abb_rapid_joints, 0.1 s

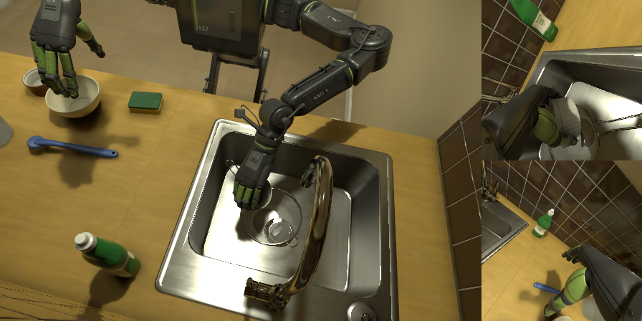R joints 123 28 -85 76 -94 93 -133, 552 -136 285, 0 0 -100, 100 0 0, 96, tips 15 -12 123, 21 106 124, 4 106 125, -13 107 122, -28 104 102. L joints 108 48 -114 96 73 -49 27, 587 233 -5, 9 19 -98, -90 44 0, 78, tips 15 -2 125, 22 -94 126, 4 -96 125, -12 -95 121, -27 -92 108. Torso joints 335. Camera 913 259 689, -50 -10 -86, -24 97 3
T_ROB_R: MoveAbsJ [123.3,28.3,-84.7,75.5,-94.1,92.6,-133.0], vmax, fine, tool0;
T_ROB_R: g_MoveTo 96.0;
T_ROB_R: Set_thumb [14.9,-12.0,123.1];
T_ROB_R: Set_index [21.1,105.6,124.2];
T_ROB_R: Set_middle [3.9,106.3,125.3];
T_ROB_R: Set_ring [-12.6,106.7,121.6];
T_ROB_R: Set_little [-28.1,104.3,102.2];
T_ROB_L: MoveAbsJ [107.9,47.5,-114.0,95.5,73.0,-48.6,27.4], vmax, fine, tool0;
T_ROB_L: g_MoveTo 77.9;
T_ROB_L: Set_thumb [14.7,-1.7,124.9];
T_ROB_L: Set_index [21.6,-93.6,125.8];
T_ROB_L: Set_middle [4.0,-95.6,125.5];
T_ROB_L: Set_ring [-12.2,-95.3,121.4];
T_ROB_L: Set_little [-27.3,-92.3,108.1];
Set_torso [335.4];

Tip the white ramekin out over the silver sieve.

T_ROB_L: MoveAbsJ [106.4,48.4,-111.6,91.6,80.8,-47.6,25.1], vmax, fine, tool0;
T_ROB_L: g_MoveTo 62.8;
T_ROB_L: Set_thumb [16.3,-47.8,116.9];
T_ROB_L: Set_index [20.0,-67.1,124.8];
T_ROB_L: Set_middle [5.0,-81.6,124.5];
T_ROB_L: Set_ring [-12.2,-87.3,122.0];
T_ROB_L: Set_little [-27.2,-92.2,108.4];
